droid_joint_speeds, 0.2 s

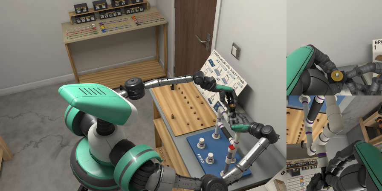R joints 62 45 -26 63 116 -93 154, 605 -255 341, 53 84 10, -49 40 -78, 2, tips 16 36 125, 24 54 125, 6 54 125, -10 42 56, -22 42 51. L joints 97 -4 -75 45 92 -46 37, 622 -221 359, -14 -63 -76, -93 34 -11, 15, tips 13 -31 124, 18 -61 125, 4 -62 125, -12 -54 121, -28 -57 109. Torso joints 285. Base. Camera -278 -688 1298, 45 60 -66, 76 -65 -7

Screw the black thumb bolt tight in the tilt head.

[0.00, 0.00, 0.00, 0.00, 0.00, 0.00, 0.00, 0.95, 0.000, -0.010, 0.001, 0.000, 0.006, 0.001, 0.001, 0.013, 0.000, 0.000, 0.000, 0.000, 0.000, 0.000, 0.000, 0.00, 0.00, 0.00, 0.00, 0.00, 0.00, 0.00, 0.99, 0.000, 0.000, 0.000, 0.000, 0.000, 0.000, 0.000, 0.000, 0.000, 0.000, -0.006, 0.006, 0.000, 0.000, 0.000, 0.000, 0.000, 0.000, 0.00]
